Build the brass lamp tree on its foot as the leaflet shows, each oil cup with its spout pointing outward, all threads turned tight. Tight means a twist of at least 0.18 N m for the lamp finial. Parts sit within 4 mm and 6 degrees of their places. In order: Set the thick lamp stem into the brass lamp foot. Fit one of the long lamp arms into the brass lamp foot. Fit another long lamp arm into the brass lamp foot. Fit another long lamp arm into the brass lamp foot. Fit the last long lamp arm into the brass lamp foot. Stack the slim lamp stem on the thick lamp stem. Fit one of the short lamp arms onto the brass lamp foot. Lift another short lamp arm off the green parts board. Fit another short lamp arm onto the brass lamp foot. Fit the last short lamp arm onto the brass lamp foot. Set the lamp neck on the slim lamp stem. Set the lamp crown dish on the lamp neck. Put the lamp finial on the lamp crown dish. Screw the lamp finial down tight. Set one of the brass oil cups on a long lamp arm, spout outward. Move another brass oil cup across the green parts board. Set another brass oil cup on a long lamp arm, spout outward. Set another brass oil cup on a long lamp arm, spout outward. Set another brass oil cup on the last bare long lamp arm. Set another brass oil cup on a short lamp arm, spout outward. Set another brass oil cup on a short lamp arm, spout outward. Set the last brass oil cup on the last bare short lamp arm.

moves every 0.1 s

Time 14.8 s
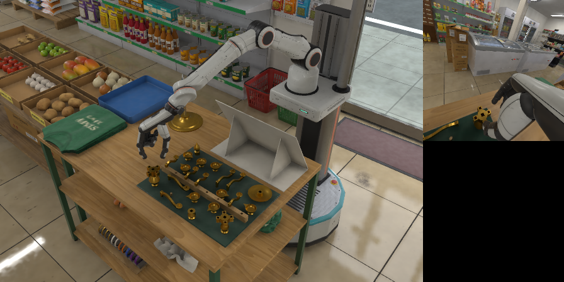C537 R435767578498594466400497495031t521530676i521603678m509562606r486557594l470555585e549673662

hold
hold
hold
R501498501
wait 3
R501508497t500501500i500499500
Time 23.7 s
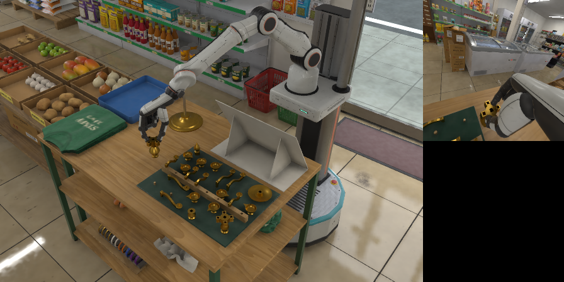C537 R435758598498594466400496495013t521545676i522594678m509564589r485561579l469559572e552661672

R500494560
R500494563
R500494562
R500495561
R500496562
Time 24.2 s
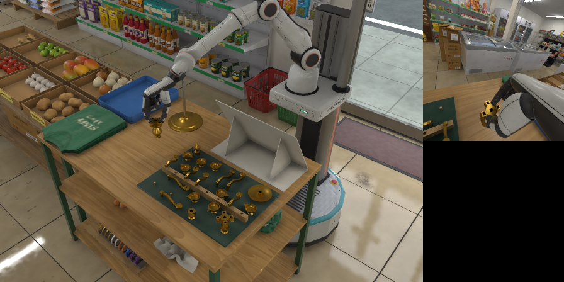C537 R434756631498594466400496495013t521545676i522594678m509564589r485561579l469559572e556651687

R501498563
R502500561
R503502559
R503504557
R504507555t504517495i502483495
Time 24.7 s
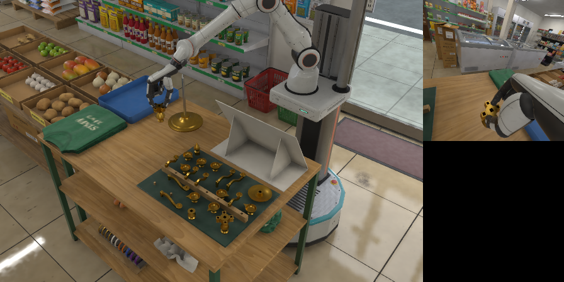C537 R435759664499594466400497495013t521545676i522594678m509564589r485561579l469559572e558647700

R505511556
R506514554
R506517552
R507519550
R507518546
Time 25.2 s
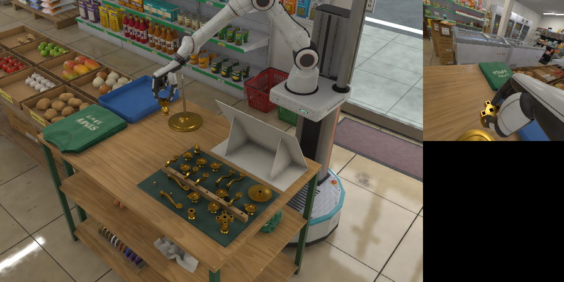C537 R438769692499594466400498495013t522545676i522594678m509564589r485561579l469559572e555649711

R506512535
R504507524
R503502511
R502498503
hold
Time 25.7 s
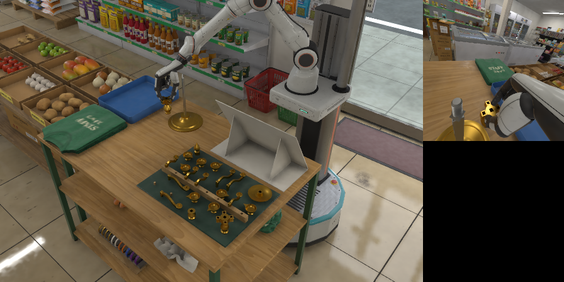C537 R439772701499594466400498495013t522545676i522594678m509564589r485561579l469559572e554651716

hold
hold
hold
hold
hold
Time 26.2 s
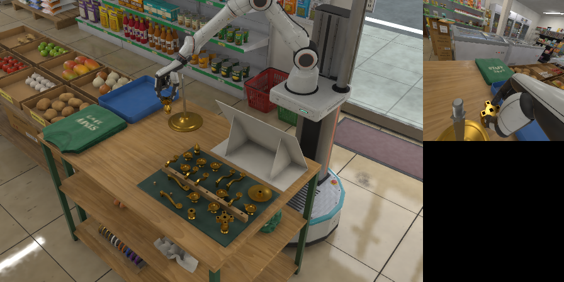C537 R439772701500594466400498495013t522545676i522594678m509564589r485561579l469559572e554651716

hold
R502485499
R502471499
R502457500t501518495
R503452500500499500500
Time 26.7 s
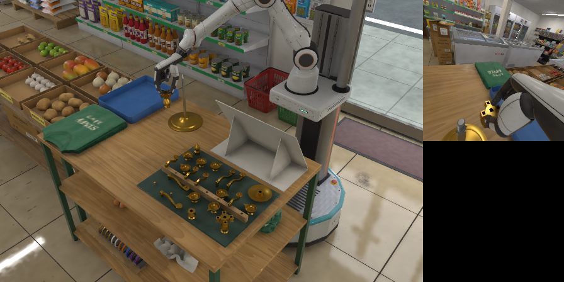C537 R440760700499594466400497495013t522545676i522594678m509564589r485561579l469559572e559647715

R503449500
R505450499
R507452498
R508453498500499500500
R509456498
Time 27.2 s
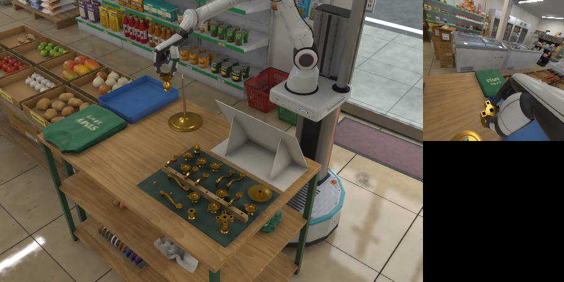C537 R442735700499594466400497494013t521545676i522594678m509564589r485561579l469559572e570640713

R510458498
R512461497500499500500
R513462495
R515466495
R518468495
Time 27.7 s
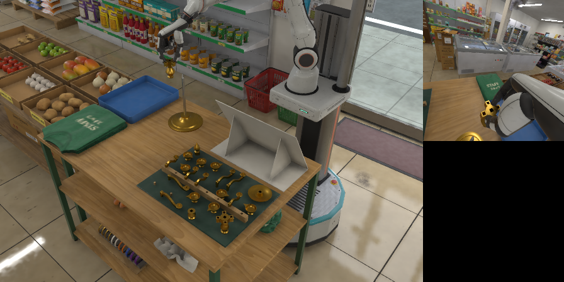C537 R448716697498594466400496494013t521545676i522594678m509564589r485561579l469559572e581635711

R521469494499499500500
R524468493
R524472493
R521480494
R517491495
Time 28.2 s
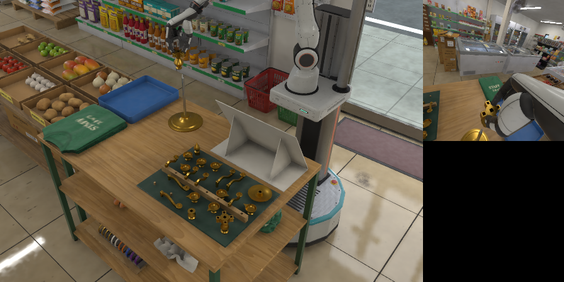C537 R460704694498594466400495494013t521545676i522594678m509564589r485561579l469559572e594631709

R513500497
R508510498
R504513499
R502509500
hold
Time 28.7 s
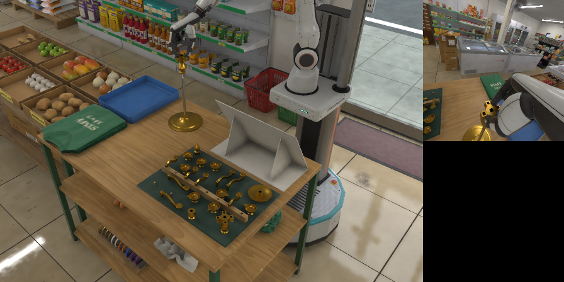C537 R462709693499594466400496493013t521545676i522594678m509564589r485561579l469559572e597630708

hold
hold
hold
R501499500500501501500
R501501501500502501500
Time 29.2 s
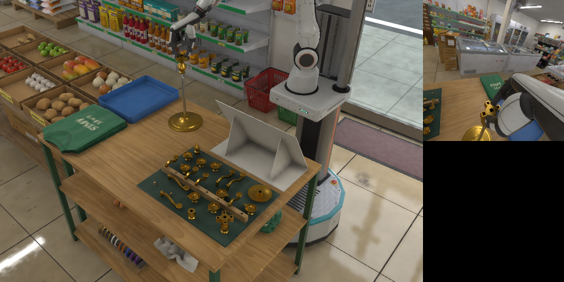C537 R462710693498594466400496494013t521545676i522594678m509564589r485561579l469559572e597630708

R501502501
R501502500
R501502500t503518495
R502502500
R502503500
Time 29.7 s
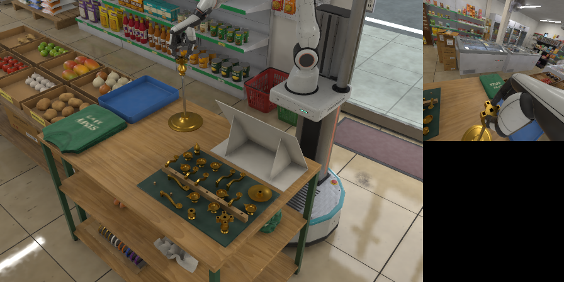C537 R462712693498594466400496495013t521545676i522594678m509564589r485561579l469559572e597630708

R501503500
R501502500
R501502501
R501502501
R501502500500500500500
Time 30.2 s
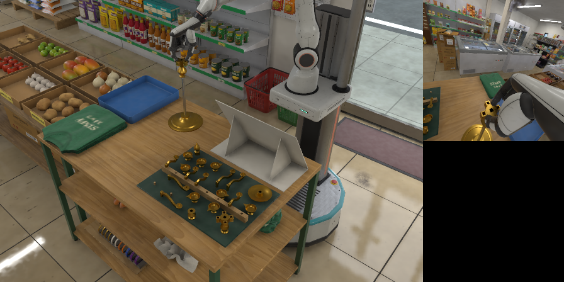C537 R462715693498594466400496495013t521545676i522594678m509564589r485561579l469559572e596630708

R499501500500500498500
R497500500500500496500
R496500500500500496500
R497500500501500497500
R498499500501500497500
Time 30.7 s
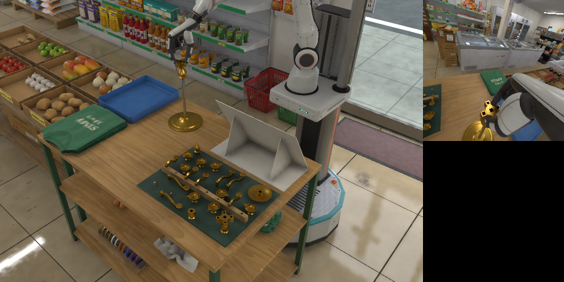C537 R461717693504594466400502495013t522545676i522594678m509564589r485561579l469559572e592631709

R497499500500500496500
R498499500500500496500
hold
R503496500500500502500
R506496500500500505500
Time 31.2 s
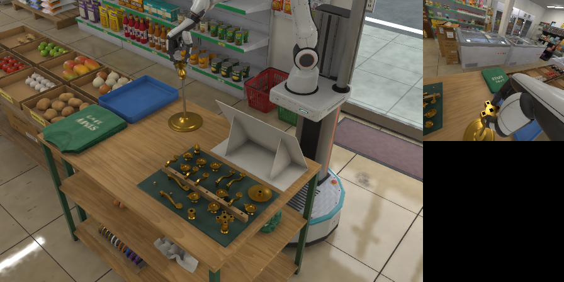C537 R460717693506594467400505495013t522545676i522594677m509564589r485561579l469559572e589632709

R508496501499500507500
R509498501499500507500
R508498501499500506500
R505498501500500504500
R502498501
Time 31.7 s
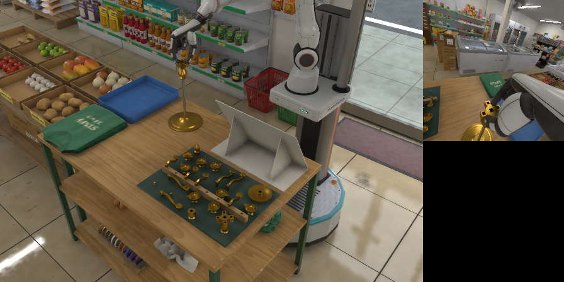C537 R463717693497594466400495495013t522544676i522594677m509564589r485561579l469559572e596630708

hold
R500498500
hold
hold
R502503500
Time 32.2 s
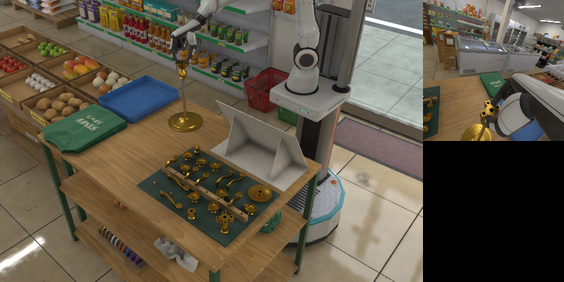C537 R463718693497594466400495495013t522544676i522594677m509564589r485561579l469559572e596631708

R501511500
R501522500
R501530500
R501536500
R501538500
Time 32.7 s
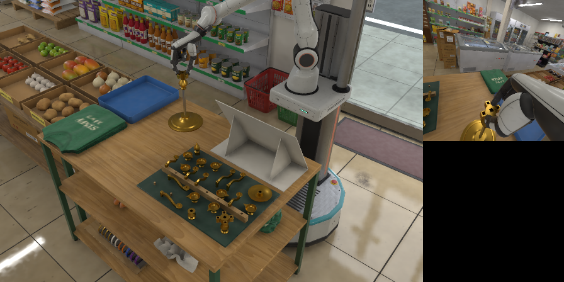C537 R463734693498594466400496494013t522545676i522594678m509564589r485561579l469559572e591632709

R502539501
R501538501500501501500
R501538500
R502537500
R502538500
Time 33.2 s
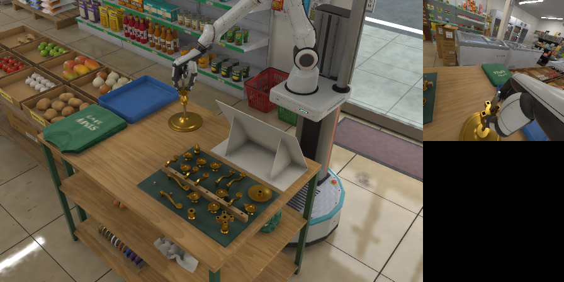C537 R463756693498594466400495495013t522544676i522594677m509564589r485561579l469559572e580635710

R501537501
R501530501499500500500
R501521500
R501512500
R501506500
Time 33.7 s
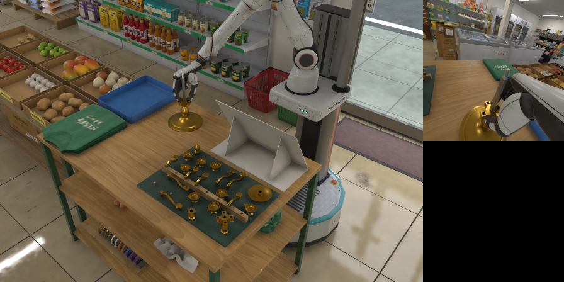C537 R463770693498594465400496494013t522544676i522594677m509564589r485561579l469559572e570640712

R501500500
hold
hold
R501497500
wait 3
R501499500t502515495i502486496
Rt501506499i501494499
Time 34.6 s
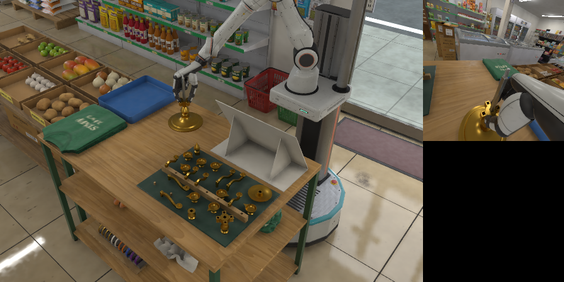C537 R463770693498594465400495495013t522544676i522594677m509564589r485561579l469559572e569640712

R501499500t500499500i500501500l500500501
Rt500499500l500500501
Rt500499500i500502500l501500500
Rt500499500i500502500l501500500
Rt500496500i500505500m500500501r501499500l500499500
Rt500491500i500505500m500499507r501500504l499500504
Rt500492500i500503500m500499508r501497508l500497507
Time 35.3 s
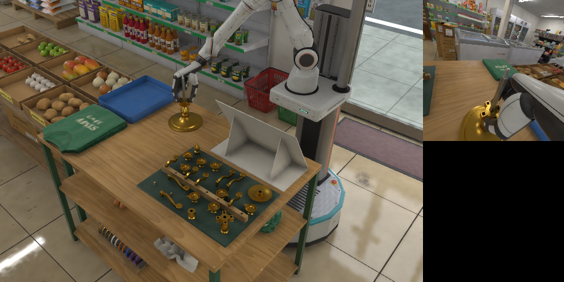C537 R463770693498594465400495495024t521536677i522600678m509563593r486561581l468559574e569640712

Rt500495500i500500501m500500509r500498505l502496506
R501499500t500499500m499500508r499497508l502498506
R501490500i500499500m499500503r499499507l501501504
R501478499m500500503r500499507l500501504
R501462499m500500503r500500503
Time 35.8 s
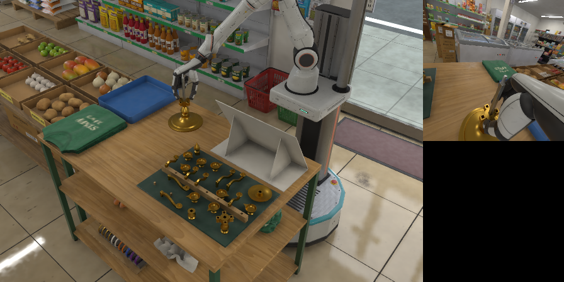C537 R463764693497593465400495495027t521533677i522600678m509562602r486557593l469557583e572638712

R502450499t500498500i500502500
R501443497501502500500t500493500i500507500r500500501l501499501
R500440494501504499500t500487500i500512500m500500502
R499445491501504499500t500484500i499516500l501499501
R497452490501505500500t500482500i499517500
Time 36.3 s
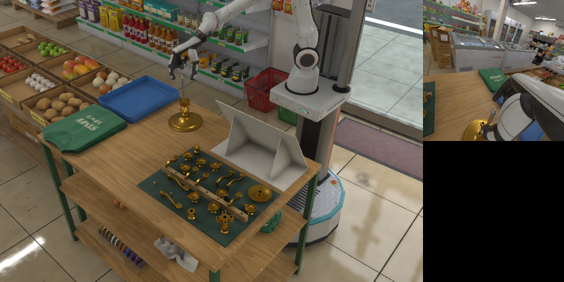C537 R462735690495594466400495501048t521519677i521615678m509562606r486557594l470555584e590632708

R496461488501505500500t500482500i500517500
R495464485501505500500t500482500i500517500
R495471482501504499500t500484500i500517500
R494478479501504499500t500488500
R492486476501504500500t500490499
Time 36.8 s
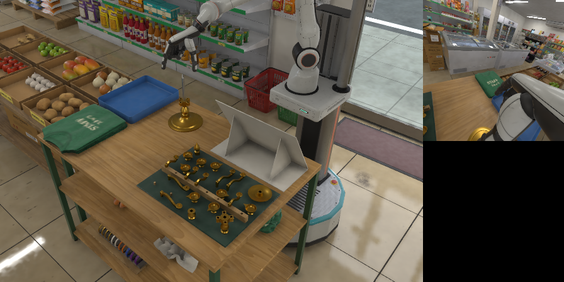C537 R458719681492595469401496511087t521493677i521640678m509562606r486557594l470555585e596631706

R491492474501504501500i500505499
R490501470500505500500
R489508466500506500500t500499500
R490513461501506500500
R493516456501507500500
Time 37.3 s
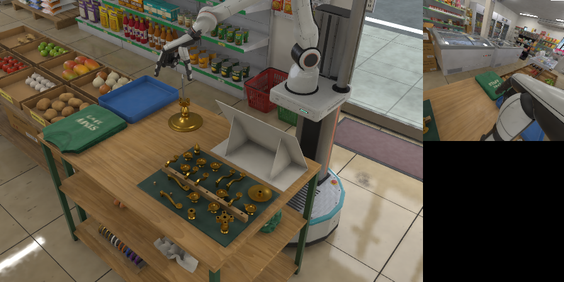C537 R452722663490595472402496521093t521489676i521644677m509562606r486557594l470555585e590632702

R496519453501508500500
R498521452501508501500
R501523450502508501500
R505524447502509500500
R508525445501510500500
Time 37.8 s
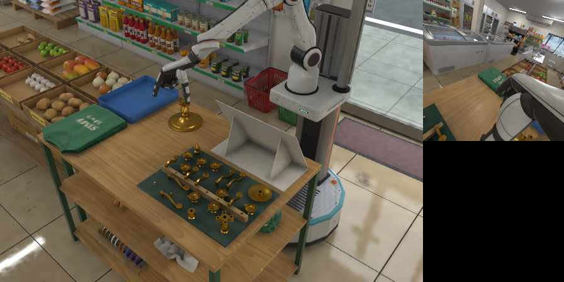C537 R452735635486596477407495536093t521489676i521645677m509562606r486557594l470555585e580637690

R509527444501510500500
R511527445501509500500
R514527445501509500500
R515527446501509500500
R515527447502509499500
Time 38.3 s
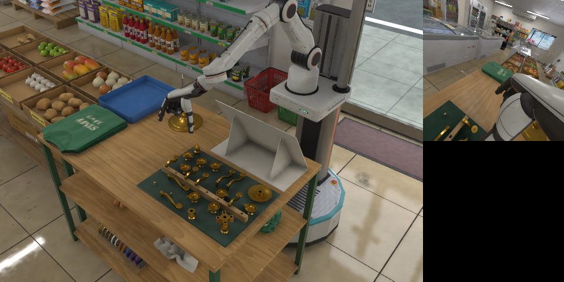C537 R457750605482597482415494552093t521489676i521645677m509562606r486557594l470555585e571648670

R515528446502508499500
R515528447501508499500
R514528451500507499500
R511529456500504500500
R507532463500502500500
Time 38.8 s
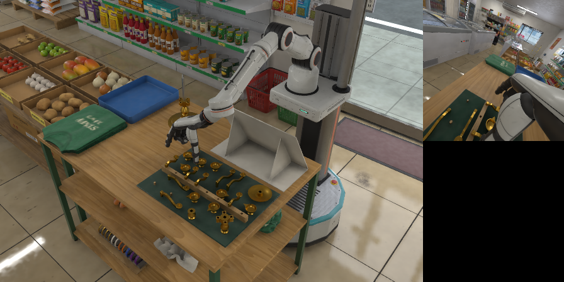C537 R464766578481597487422493563093t521489676i521645677m509562606r486557594l470555585e566669648

R503534473500502500500
R500530484
R498526492
R497515498
R498506500
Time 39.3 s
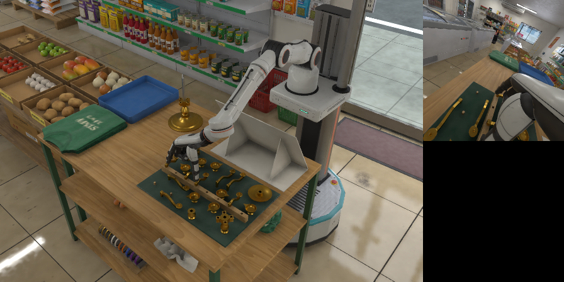C537 R464780571481597488423493564093t521489676i521645677m509562606r486557594l470555585e563684640

hold
hold
hold
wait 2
R500499503
hold
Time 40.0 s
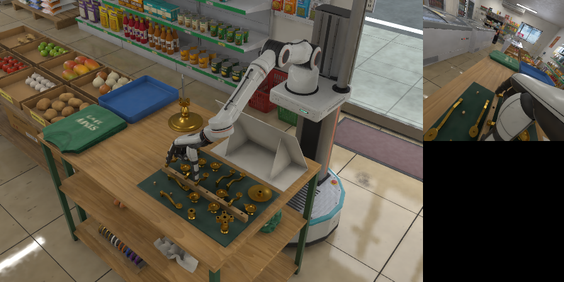C537 R464780571481597487423493564093t521489676i521645677m509562606r486557594l470555585e563684640

hold
hold
R497509499t500501501i500498501
R494519496499501500500
R493526496
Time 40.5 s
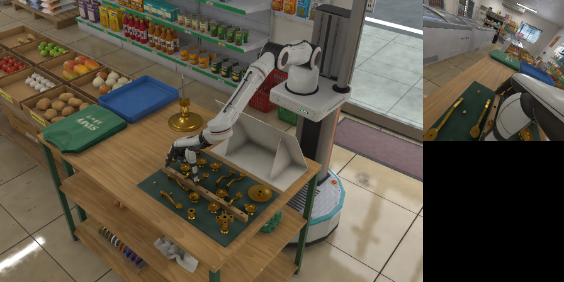C537 R462784571481597487424494564093t521489676i521644678m509562606r486557594l470555585e561688639

R494524496
R496519498
R497514499t500501500i500498500
R498507500t500503500i500496500
Ri500496500
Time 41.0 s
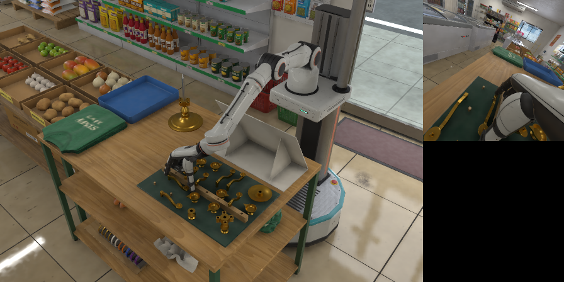C537 R460794569481597487424494565089t521491677i521640678m509562606r486557594l470555585e559697637

Ri500496500
R501499501i500496500
Ri500496500
Rt500494499i500496500
Rt500498500i500499500m500500499r500500499
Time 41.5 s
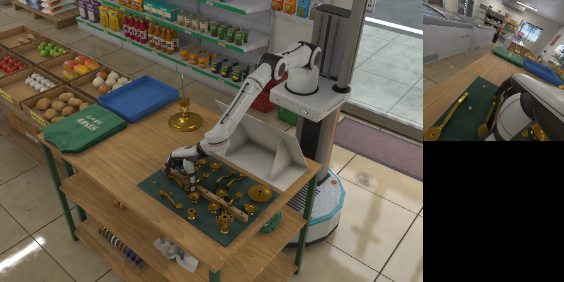C537 R460794569481597487424494565084t521492677i521634678m509562606r486557594l470555585e560697637

Rt500507501i500493501m500500496r500501497l500501498
Rt501515502i501488501m500499495r500500496l501501496
Rt501513502m500500495r500500496
Ri501488501m500500495r500500496l501501496
Rt500512502m500500496r500500496l501501497
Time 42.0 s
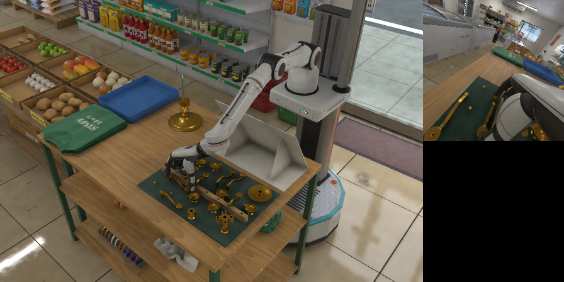C537 R460794569481597487424494565081t521494677i522631678m509562599r486557589l470556580e560697637

Rm500500496r500500496l501501497
R500497501m500500496r500501496l500501497
R499496501
R496496500i500489501m500500496r500501496l500501497
R493499500t501509501i500491501m500500496r499501496l500501497
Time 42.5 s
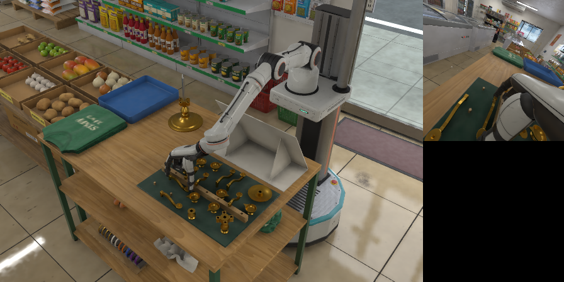C537 R459793569481597487424494565075t521498678i522627679m509562593r486558584l470558576e559697637

R491500499t500509501i500492501m500501496l500501497
R489500500r499502498
R490500499m500502498r500502498
R492502500l500500499
R496503500r500502499
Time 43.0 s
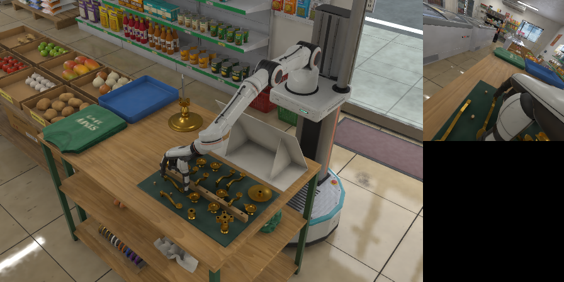C537 R454793568482597487424494565076t521498678i521627679m509564589r486560580l469559572e557706637

R498504501t501509501
hold
hold
R501504503498500503500
R502504505496500506500
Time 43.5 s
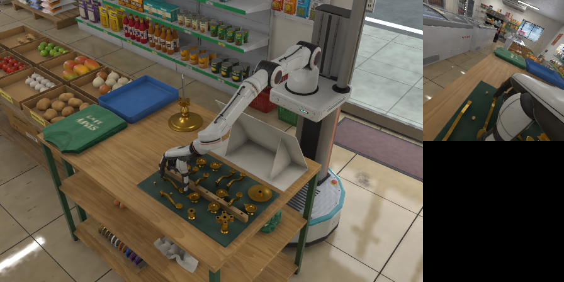C537 R453793567481597485424495564077t521497677i521627679m509564589r486561579l469559572e557704637

R503504506495501507500
R504504505495501506500i501494500
hold
hold
Rt499511501i500493500
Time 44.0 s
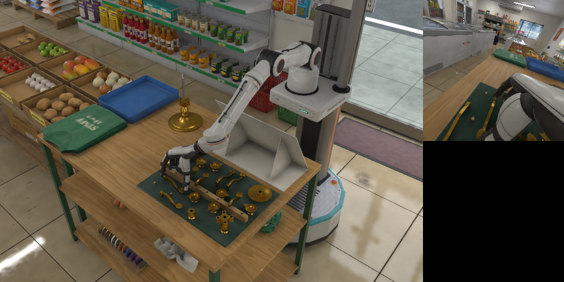C537 R454793568474594478424494565077t522497678i522626679m509564589r486561579l469559572e558694639

R501503502
R500499501500500500500i500492500
hold
Rt499512501i500491500
hold
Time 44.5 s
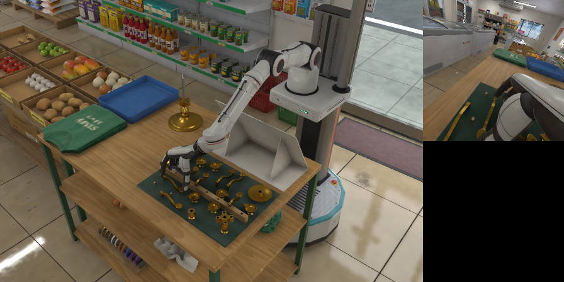C537 R454793568474594477424495565076t521498677i521627678m509564589r486561579l469559572e558694639

hold
Rt500508501i501493501
Rt500502500i500498500
Rt500499500i500501500
Rt500498500i500501500
Rt500498500i500502500
Rt500497500i500503500
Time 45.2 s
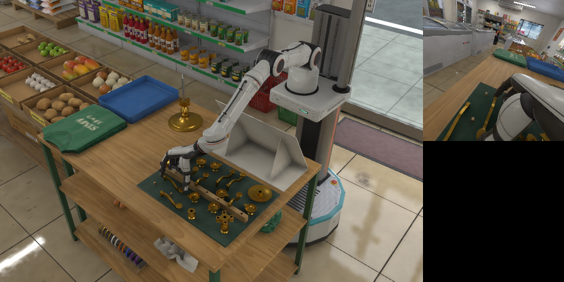C537 R454793568474594478424495565079t522496677i521629678m509564589r486561579l469559572e558694639

Rt500493499i500510500m500499504r500499502l500499502
Rt499488498i500511500m500499508r500500505l502496504
Rt499489498m500499508r500498506l501499506
Rt500495499i500507499m500500509r500497510l501499504
Rt500501500m500499508l500501506
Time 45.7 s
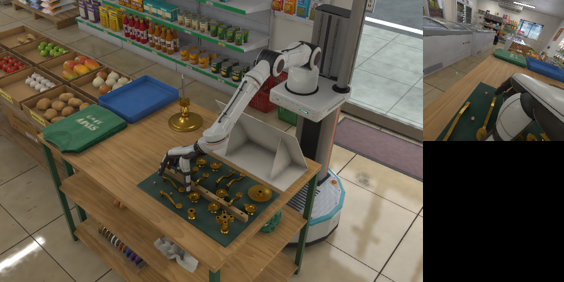C537 R454793568474594478424494565098t521483675i521642678m509563598r486559587l469557578e558694639

Rt500504501m500499507r500500504l501498506
Rt500503501r500500503l501499505
Rm500500502l501499503
hold
Rr500499501
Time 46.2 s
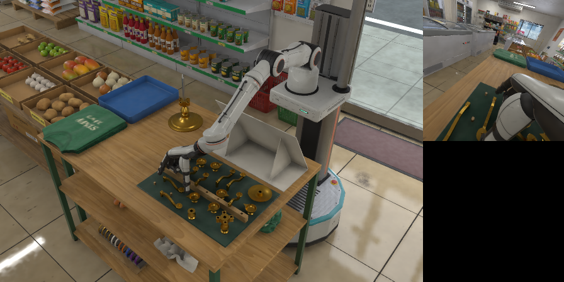C537 R454793568474594478424494565095t521487676i521645677m509562605r486557594l470555584e558694639

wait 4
R501497501
R501489502500500501500
R501483502501498500500
R501483501503493498500
R500487501504490497500
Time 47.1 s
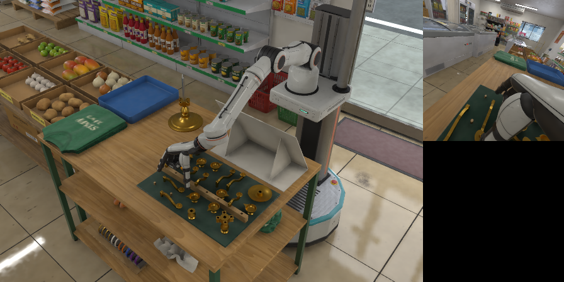C537 R454788568476595479421494561095t521487676i521645677m509562605r486557594l470555584e559690640

R499490501504490497500
R499493500503492498500
R500497501502495499500
R501498501
hold
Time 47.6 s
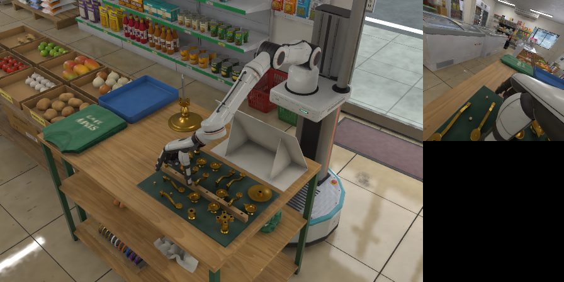C537 R454785568481596481414493551095t521487676i521645677m509562605r486557594l470555584e559687642

hold
hold
Ri503501500m499500509
Rt500499499i507502500m498511538
Rt500498499i509503500m498548565
Rt500497499i509502500m501581559
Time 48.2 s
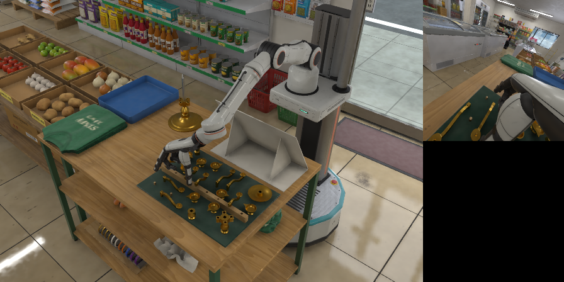C537 R454785568481596481414493551111t521486675i529648677m506588661r486557594l470555584e559686642

Rm502573532
Ri503500500
Rm501514499
hold
Rm500503500
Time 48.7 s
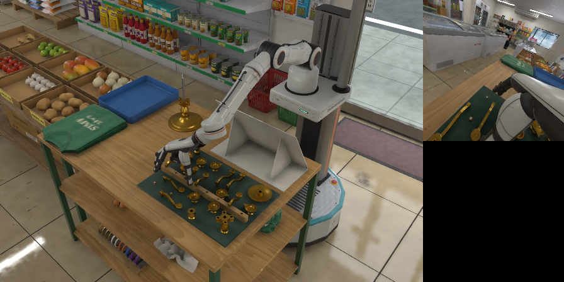C537 R454785568481596481414493551136t521484675i533646678m509649678r486557594l470555584e559686642

hold
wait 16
R500496501
R500492501t500508502i500499500m500497500
R501490501t500514502i500493500m500491500
R502492501t500516501i500491500m500488500
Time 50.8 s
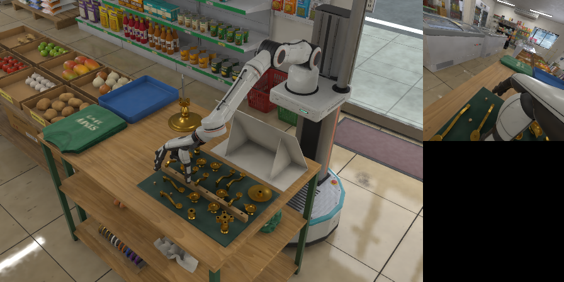C537 R455782568481596481414493551125t521495677i533639679m509643678r486557594l470555584e559685642

R502493500500499499500t500512500m500488500
R501493499501498499500t500509500i501492499m500488500
R500494499502496499500t500511500i501490500m500488500
R501496499503493499500t500513500i500490500m500488500
R500496500503491498500t500511500i500489500m500488500
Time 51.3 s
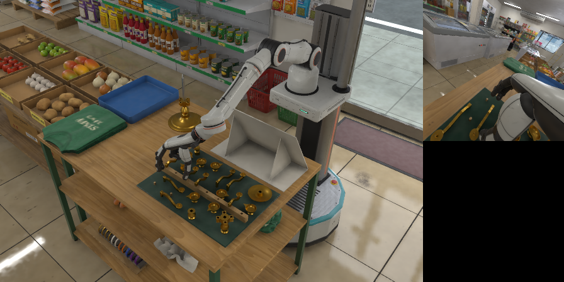C537 R455780567485597483410493544090t521513677i534625678m509624678r486557594l470555584e559684643

R500496500504489497500t500509500i500490500m500488500
R500497500505488498500t500509500i500489500m500488500
R501497499506487498500t500509500i500489500m500488500
R501497499506486498500t500509500i500488500m500488500
R500497499506485498500t500509500i500487500m500488500
